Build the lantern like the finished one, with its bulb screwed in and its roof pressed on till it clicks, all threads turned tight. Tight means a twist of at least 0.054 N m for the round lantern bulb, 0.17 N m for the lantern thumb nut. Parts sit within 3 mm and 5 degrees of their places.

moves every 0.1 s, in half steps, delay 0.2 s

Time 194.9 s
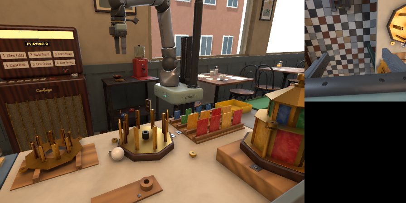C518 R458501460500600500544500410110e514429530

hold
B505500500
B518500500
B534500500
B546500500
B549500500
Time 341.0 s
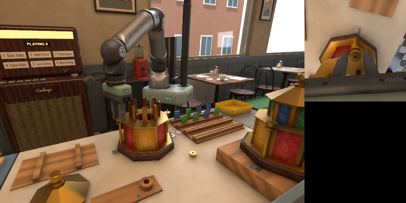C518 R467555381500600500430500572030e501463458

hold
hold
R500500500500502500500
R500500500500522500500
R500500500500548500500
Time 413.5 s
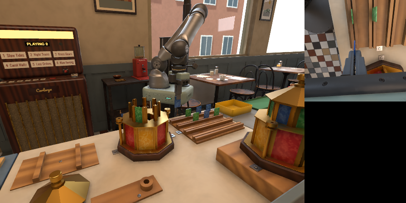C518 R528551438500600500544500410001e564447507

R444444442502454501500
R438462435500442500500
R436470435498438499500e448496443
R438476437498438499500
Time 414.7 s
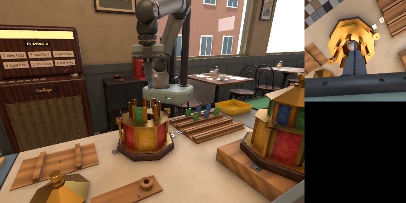C518 R492524401500600500600500506001e533446479

R453516453498466499500
R472534471498480499500e482528466
R488540485
R498530495
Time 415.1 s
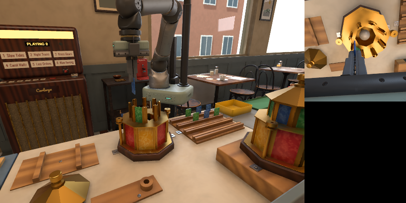C518 R479523388500600500591500541001e521453467

hold
hold
R500500500
hold
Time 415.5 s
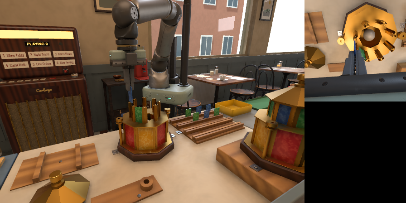C518 R478529386500600500590500544001e521456464

R500504500
R502512501
R502518501
R500518500
R500526500
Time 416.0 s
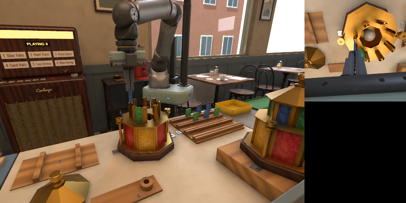C518 R478530386500600500590500544001e521456464

R500540500
R499548502
R499548502
R500542500
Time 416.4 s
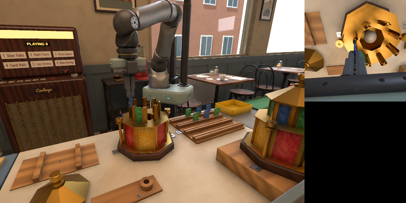C518 R478536386500600500590500544001e521458462

R501530498e508514490
R500518500
hold
hold
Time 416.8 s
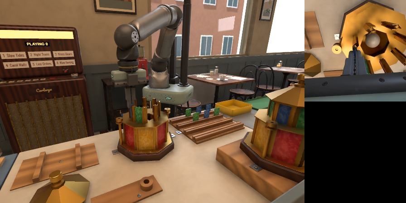C518 R478545386500600500590500544001e522460460

R500502500
R500502500500500500514
hold
hold
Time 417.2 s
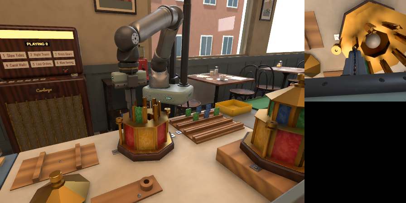C518 R478546386500600500590500544004e522461460

hold
R500488500
R500470500
R507450505500502500500
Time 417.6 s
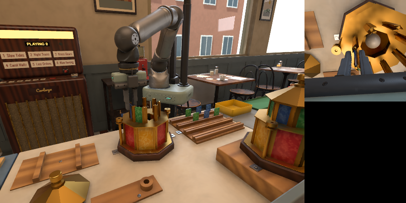C518 R478546386500600500590500544015e522461460

R521436514500504500500
R542446526500516500500
R566480541500534500500e551470546
R582510551500548500500e565476549
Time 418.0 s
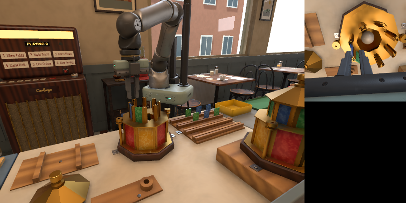C518 R481535388500600500591500541015e523456464

R587524555500554500500e567480550
R588530557502558501500
R589532555502560501500
R589532555500564500500
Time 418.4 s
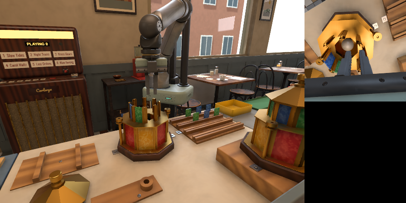C518 R499537399500600499600500505015e536450475

R586532556500564500500e565500551
R588532557500564500500e567506550
R589532555500564500500e564508553
R588532557501562498500e559512553
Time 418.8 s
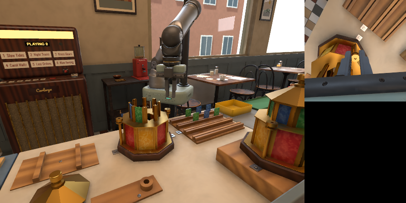C518 R518544412500600499591500458015e550448486

R589532555501558498500e559516555
R587538555502554501500
R582550551502550501500
R564566540500536500500
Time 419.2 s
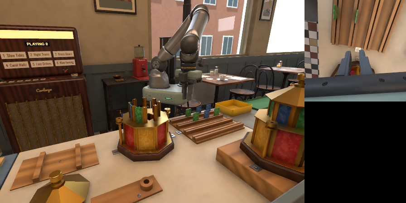C518 R538551424500600500562500422015e563451499

R542584526500516500500e537538498
R521582514501504498500e528538480
R507562505
R499534502
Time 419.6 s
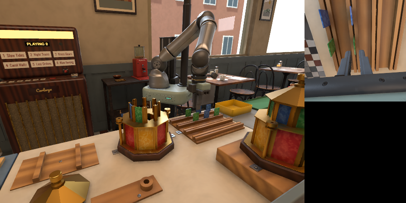C518 R550568432499600500544501410015e574458504

R498512499
hold
R500500500
hold
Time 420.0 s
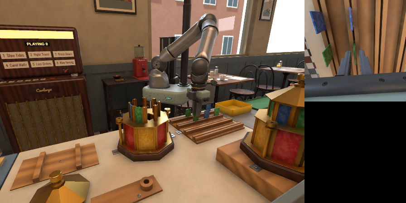C518 R551574433500600500544500410015e576462501

R500500500500500500484
hold
hold
hold
R501488498
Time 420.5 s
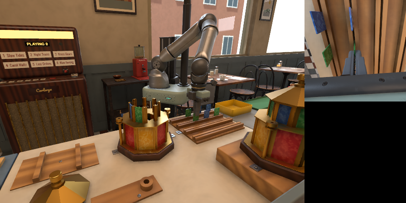C518 R551574433500600500544500410001e576462501

R501468498
R500442500
R500414500e481462540
R489398496e476460538
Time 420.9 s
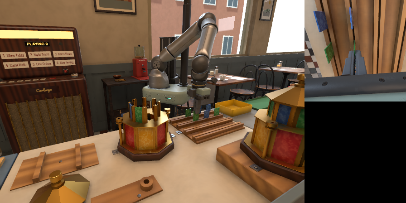C518 R551569432500600501544501410001e576461502

R475396487500498500500e470462525
R453408477500492500500
R431424467499482502500
R416442457501474503500
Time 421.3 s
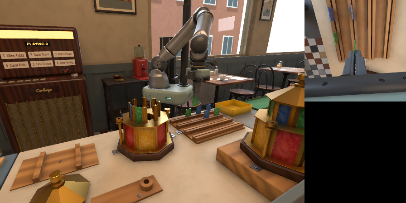C518 R547547430501600500545499411001e570452509

R409458452502470501500
R407466452500468500500
R404468453498466499500e451492446
R404468453498466499500e451498446
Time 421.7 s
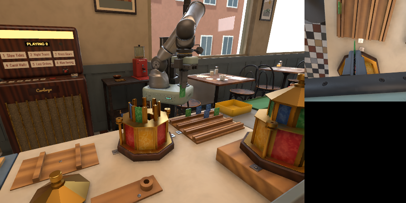C518 R528535421500600500562500422001e559446502

R406468454500466500500e448502445
R404466453500466500500
R404468453499468502500
R404468453499470502500
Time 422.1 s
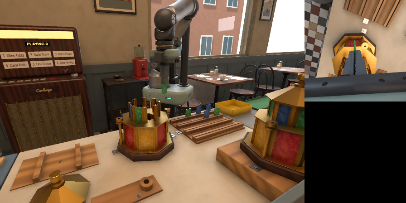C518 R507528410500600500581500441001e547445490

R405468451500470500500
R414482456498476499500e449522446
R431508467498482499500
R457528478500490500500
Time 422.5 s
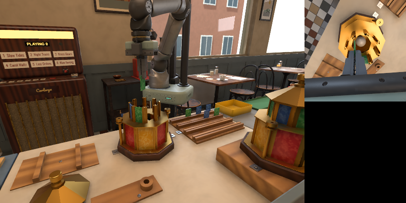C518 R485521400500600500592500461001e533447477

R476540489499496502500
R493532495
R500514500
hold
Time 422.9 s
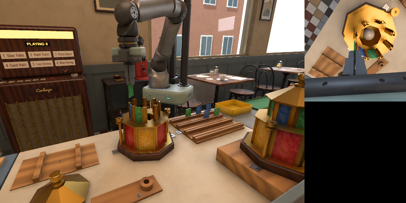C518 R477527396500600500595500468001e527452469

hold
hold
R502508501
R504516501
R504520501
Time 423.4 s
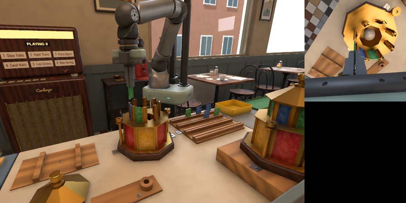C518 R477528396500600500595500467001e528452469

R502520501
R500532500
R500544500
R500550500e506520483
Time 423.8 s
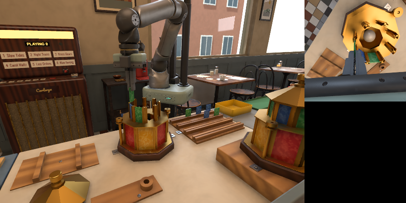C518 R478532396500600500595500467001e528453469

R500548500
R500538500500500500500
R500524500
R500510500
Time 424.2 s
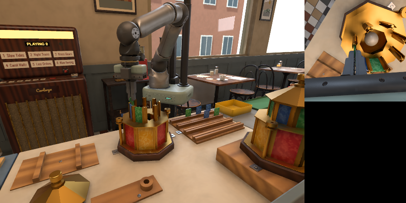C518 R478543396500600500595500467001e529457465

R500504500
R500502500
hold
R500502500500500500514
hold
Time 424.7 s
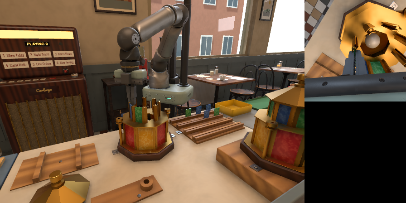C518 R478546396500600500595500468001e529458464

hold
hold
R500496500
R500480500
R502462501
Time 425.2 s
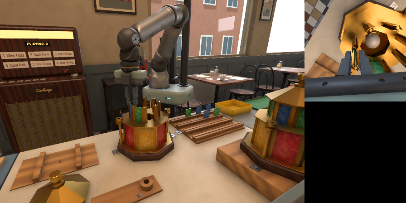C518 R478546396500600500595500468015e529458464

R512450508500502500500
R525450520500504500500
R549474535500512500500e536472543
R565504549500520500500e551476548
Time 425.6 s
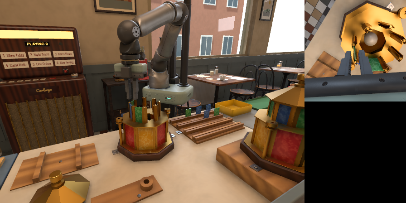C518 R478539397500600500594500467015e529455467

R578524556500524500500e554478551
R578530560500528500500e552482555
R580532561502530501500e551486554
R581532559502530501500e549490554
